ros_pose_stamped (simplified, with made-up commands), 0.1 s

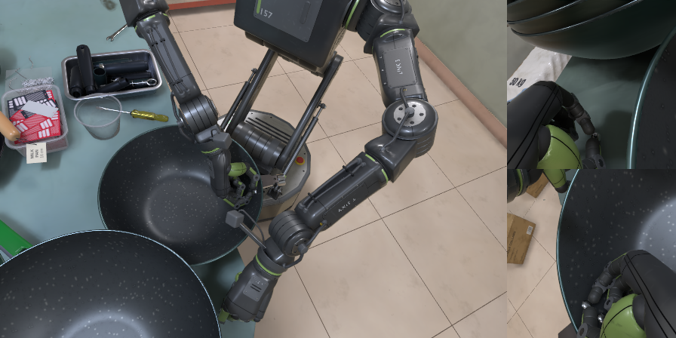R 475 161 81, -43 77 -48, 77 3 -63, 0, tips 18 35 106, 19 56 108, 6 44 68, -10 41 60, -21 40 55. L 700 231 17, 9 -18 -98, -99 -9 -8, 0, tips 18 -35 106, 19 -55 108, 7 -44 66, -10 -42 59, -22 -41 54. Camera 849 244 750, -53 -15 -83, -48 86 16
right_pose: {position: {x: 0.4749, y: 0.1607, z: 0.0805}, orientation: {x: -0.694, y: -0.510, z: -0.064, w: 0.504}}
right_gripper: {position: 0.0000}
right_thumb: {thumb_x: 0.0181, thumb_y: 0.0354, thumb_z: 0.1060}
right_index: {index_x: 0.0188, index_y: 0.0561, index_z: 0.1081}
right_middle: {middle_x: 0.0062, middle_y: 0.0437, middle_z: 0.0676}
right_ring: {ring_x: -0.0096, ring_y: 0.0410, ring_z: 0.0602}
right_little: {little_x: -0.0211, little_y: 0.0400, little_z: 0.0547}
left_pose: {position: {x: 0.6996, y: 0.2307, z: 0.0170}, orientation: {x: 0.733, y: -0.672, z: 0.097, w: 0.035}}
left_gripper: {position: 0.0000}
left_thumb: {thumb_x: 0.0178, thumb_y: -0.0352, thumb_z: 0.1063}
left_index: {index_x: 0.0187, index_y: -0.0554, index_z: 0.1075}
left_middle: {middle_x: 0.0068, middle_y: -0.0444, middle_z: 0.0664}
left_ring: {ring_x: -0.0102, ring_y: -0.0418, ring_z: 0.0592}
left_little: {little_x: -0.0216, little_y: -0.0406, little_z: 0.0538}

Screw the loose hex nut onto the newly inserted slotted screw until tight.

right_pose: {position: {x: 0.4748, y: 0.1609, z: 0.0804}, orientation: {x: -0.694, y: -0.510, z: -0.064, w: 0.504}}
right_gripper: {position: 0.0005}
right_thumb: {thumb_x: 0.0184, thumb_y: 0.0377, thumb_z: 0.1050}
right_index: {index_x: 0.0195, index_y: 0.0536, index_z: 0.1069}
right_middle: {middle_x: 0.0062, middle_y: 0.0437, middle_z: 0.0675}
right_ring: {ring_x: -0.0096, ring_y: 0.0411, ring_z: 0.0604}
right_little: {little_x: -0.0207, little_y: 0.0399, little_z: 0.0546}
left_pose: {position: {x: 0.6992, y: 0.2318, z: 0.0153}, orientation: {x: 0.738, y: -0.668, z: 0.091, w: 0.034}}
left_gripper: {position: 0.0003}
left_thumb: {thumb_x: 0.0179, thumb_y: -0.0380, thumb_z: 0.1052}
left_index: {index_x: 0.0186, index_y: -0.0531, index_z: 0.1063}
left_middle: {middle_x: 0.0068, middle_y: -0.0445, middle_z: 0.0664}
left_ring: {ring_x: -0.0106, ring_y: -0.0413, ring_z: 0.0586}
left_little: {little_x: -0.0212, little_y: -0.0405, little_z: 0.0539}
